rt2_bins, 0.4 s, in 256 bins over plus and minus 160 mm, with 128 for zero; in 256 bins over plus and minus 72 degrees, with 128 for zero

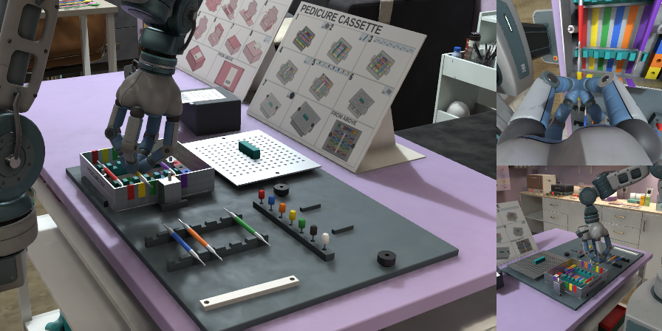R 368 -5 94, -27 -1 -96, 69 -70 -18, 2, tips 0 -11 154, 10 0 155, 0 11 154, -10 0 155. Base. Camera -19 -1006 544, 48 79 -39, 86 -51 2

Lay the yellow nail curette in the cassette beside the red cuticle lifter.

0 135 180 118 128 139 128 255 128 128 128 128 128 128 128 128 128 128 128 128 128 128 128
